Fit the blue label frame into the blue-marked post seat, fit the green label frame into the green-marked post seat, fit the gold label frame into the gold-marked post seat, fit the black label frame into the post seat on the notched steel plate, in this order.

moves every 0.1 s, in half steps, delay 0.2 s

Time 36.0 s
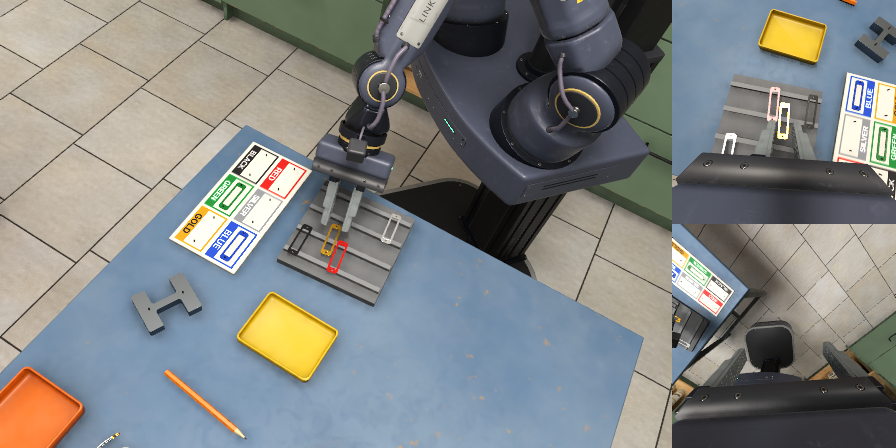C555 R498633476500600500467500595110e555561528 L523693381484586452405500531023e562580445

L502510501
hold
hold
hold
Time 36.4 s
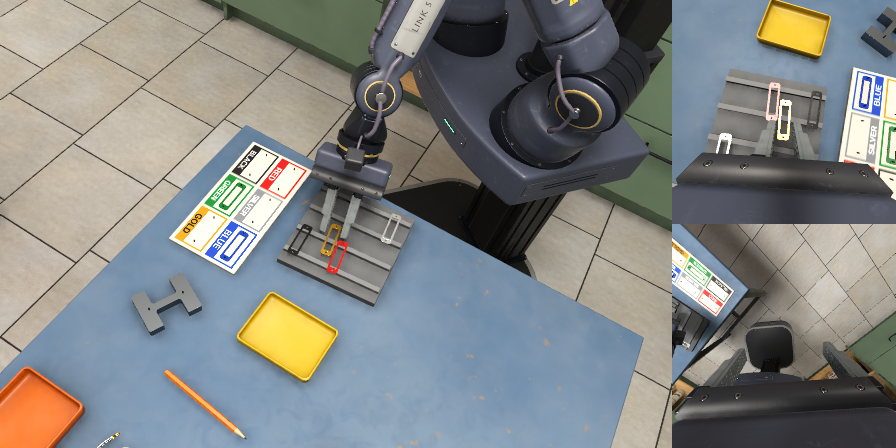C555 R498633476500600500467500595110e555561528 L523696382484586452405500531023e560581445

L501498498500500500490
hold
hold
L503500500
L503498500
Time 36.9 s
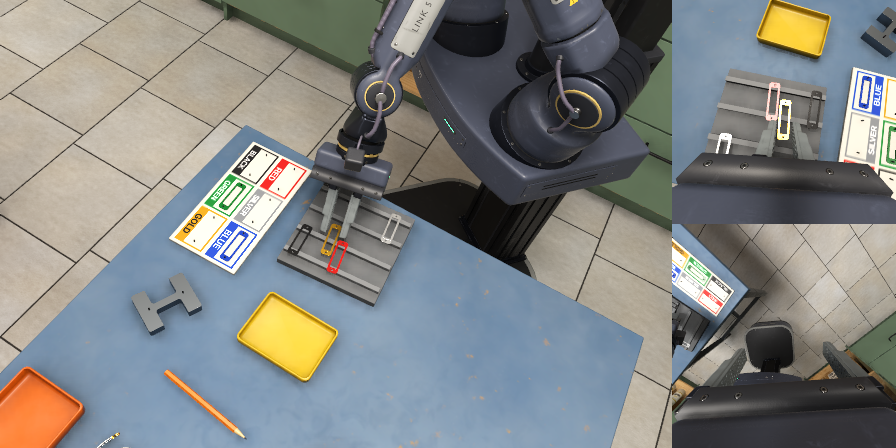C555 R498633476500600500467500595110e555561528 L523696381484586452405500531016e560581445

L503492500
L502484501
L502478501
L503478500
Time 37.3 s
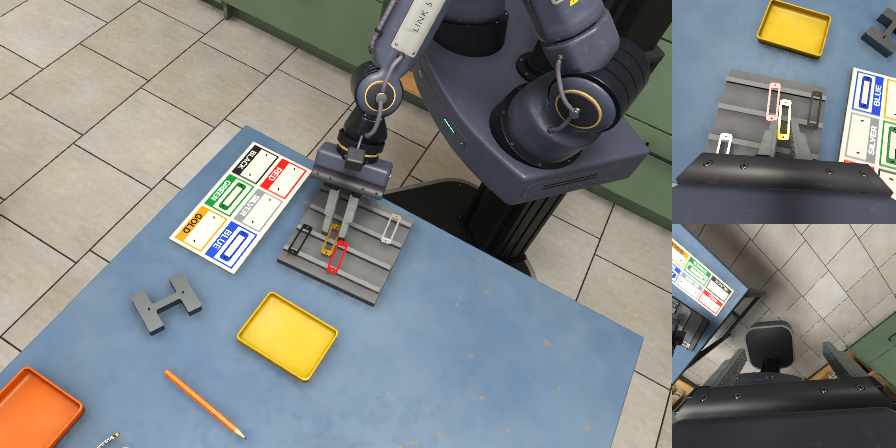C555 R498633476500600500467500595110e555561528 L523695381484586452405500531016e562580445

L501484498
hold
hold
hold
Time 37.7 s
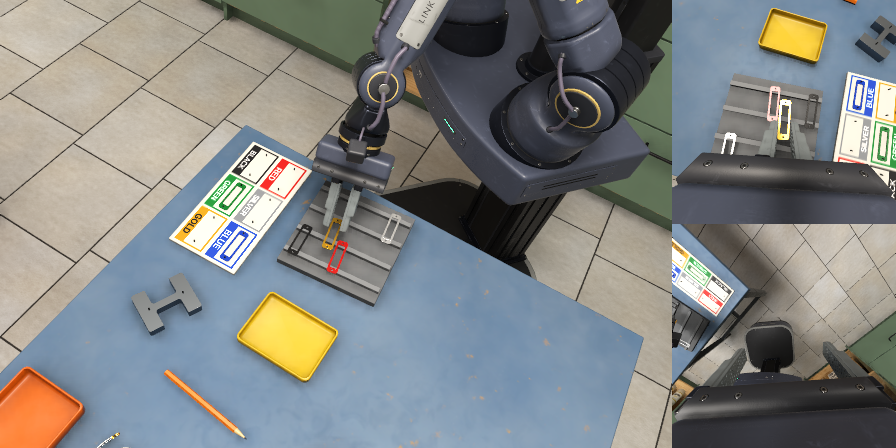C555 R498633476500600500467500595110e555561528 L523691382484587452405500531016e564578445

hold
L487498501500502500500
L466498503
L436496503500504500500
L412494503500508500500
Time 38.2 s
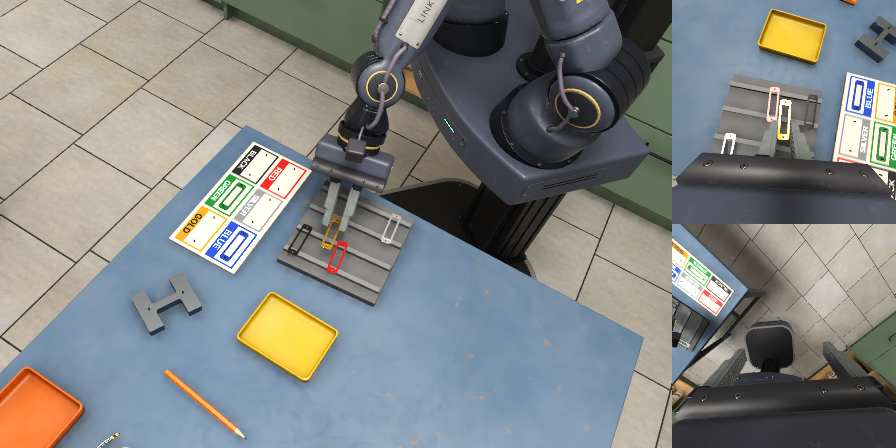C555 R498633476500600500467500595110e555561528 L521691382484586452405500532016e563579445

L400494502502510501500
L397494503502510501500
L393492505502510501500
L393494505500508500500
